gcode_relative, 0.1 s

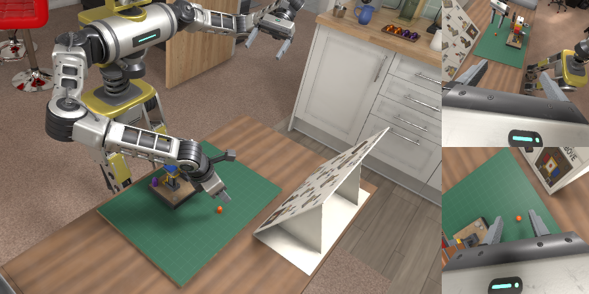R 554 -153 905, 20 49 -85, 92 -40 -1, 54. L 384 271 1142, 3 -80 -59, -100 -4 0, 110. Base. Camera 920 -766 1666, -41 65 -64, 79 60 10

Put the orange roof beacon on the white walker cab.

T1 G91 G1 X0.1 Y-0.2 Z-7.0
